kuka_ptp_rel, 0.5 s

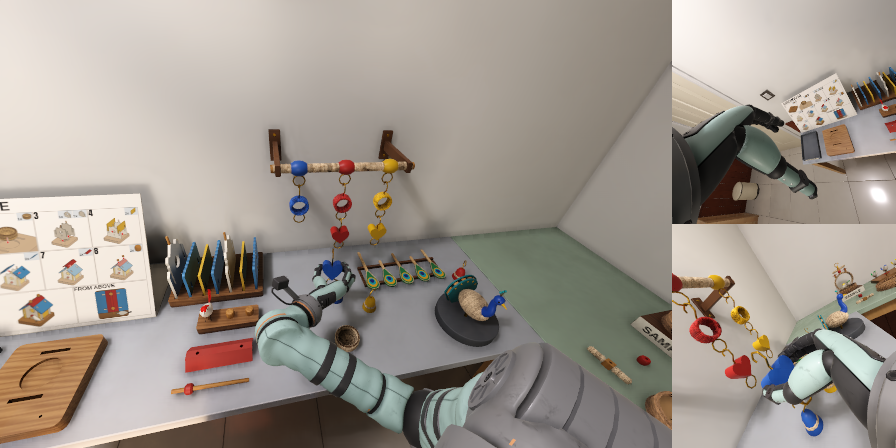R joints 14 17 -20 112 55 137 -81, 434 -366 159, 77 -63 -14, -62 -78 7, 40, tips 13 13 104, 18 65 105, 3 66 105. L joints 146 72 -76 86 157 -135 100, 391 201 634, 0 0 -100, -100 0 0, 81, tips 13 10 103, 18 -89 104, 3 -89 105. Torso joints 257. Base. Head -41 31. Camera 118 -59 600, 58 -57 -58, -66 -75 7

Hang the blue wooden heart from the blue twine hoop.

R: PTP_REL {A1 13.21, A2 10.15, A3 -14.73, A4 -19.74, A5 -1.68, A6 -0.83, A7 30.81}
R: GRIP(25.0)
R: SET_thumb({thumb_x -1.8, thumb_y 0.8, thumb_z 0.5})
L: PTP_REL {A1 0.05, A2 0.07, A3 -0.01, A4 0.09, A5 0.06, A6 -0.02, A7 0.05}
